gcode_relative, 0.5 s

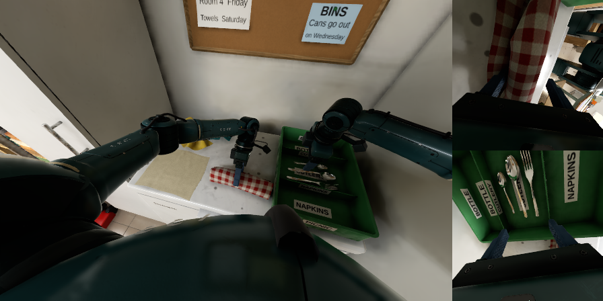R 518 -141 157, 21 -1 -98, -98 -2 -21, 83. L 426 79 42, -57 -2 -82, -82 -2 57, 81. Base. Camera 103 24 581, 62 20 -75, 31 -95 0

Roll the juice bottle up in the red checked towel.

T2 G91 G1 X0.6 Y0.6 Z9.0 A0.5 B-15.2 C0.0 S95.9
